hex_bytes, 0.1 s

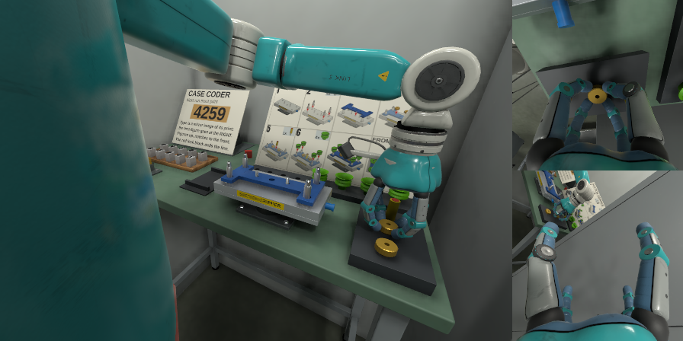R 424 -47 -132, -13 17 98, 97 -20 16, 126, tips 0 -73 123, 72 0 123, 0 72 123, -72 0 123. L 217 213 275, -1 100 0, -8 0 100, 25, tips 0 19 123, 19 0 124, 0 -20 123, -19 0 123. Base. Head 59 23. Camera 253, 0 40 92, 100 0 0

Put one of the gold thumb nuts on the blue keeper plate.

800800800800800800000800800800800800800800800800800800800800800800800800800EDC80082F7F583080080380081080181D800801800800800800800
